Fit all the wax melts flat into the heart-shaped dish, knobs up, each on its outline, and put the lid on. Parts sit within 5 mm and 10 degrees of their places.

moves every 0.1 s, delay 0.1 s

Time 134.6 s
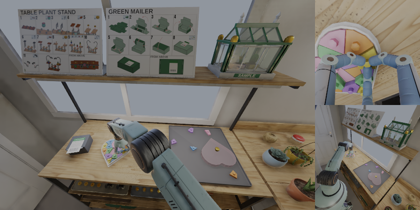C535 R438674354500600500530500405008t500487632i510506632m489506632e494576297

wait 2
R500501500t500502498i495498497m505498497
Rt500501500i499500500m501500500
Rt500498500i502501500m498501500
R500500500t500496500i504502500m496502500
R500496500t500489500i510506500m491505500
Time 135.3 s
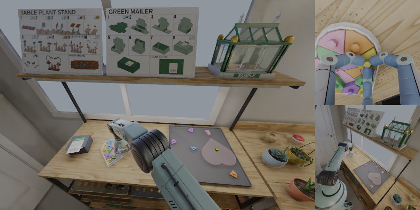C535 R438674354500600500530500405013t500485632i512507632m487507632e494576297

R501490500500501500500t500489500i511507500m490506500
R506478500500503500500t500494500i507504500m494504500
R513470501500505500500t500499500i502502500
R528473501500511500500
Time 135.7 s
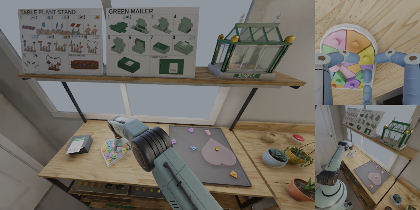C535 R441666354500600500526500403033t500475632i521512632m479512632e497569296

R543483501500517500500i499500500
R558491502500523500500
R565497503500526500500
R569500503500528499500
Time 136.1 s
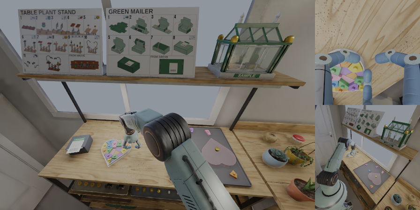C535 R464661355499600500494500400032t500476632i521512632m479512632e510553296

R570500502499529499500
R569500502499528500500
R570500503500528499500
R570500503500528499500
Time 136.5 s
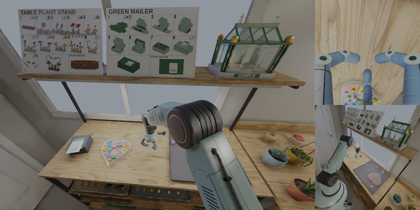C535 R495661357499600500452500412032t500476632i521512632m479512632e525543296

R569500502500528499500
R569500502500528499500
R569500503500528499500
R568500503500528499500
